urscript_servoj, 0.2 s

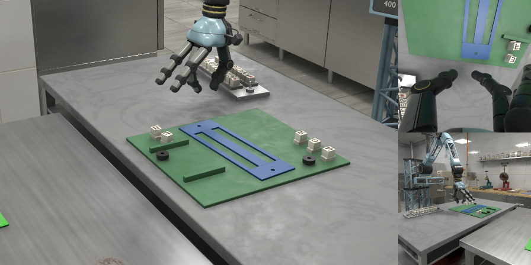R joints 19 44 -9 103 16 28 -29, 689 -286 109, 10 -1 -99, 98 -17 11, 30, tips 0 -27 176, 30 124 157, 0 26 178, -30 125 156. Torso joints 654. Camera 1883 733 702, -68 -60 -42, -66 75 2
servoj([0.3269, 0.7645, -0.1493, 1.8042, 0.2856, 0.4932, -0.5027])
rq_move(205)
set_thumb([0.000, -0.027, 0.176])
set_index([0.030, 0.124, 0.157])
set_middle([0.000, 0.026, 0.178])
set_ring([-0.030, 0.125, 0.156])
set_torso([0.654])

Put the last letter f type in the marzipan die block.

servoj([0.2809, 0.8255, -0.1518, 1.6680, 0.2643, 0.5498, -0.4670])
set_thumb([0.000, -0.027, 0.175])
set_index([0.030, 0.125, 0.156])
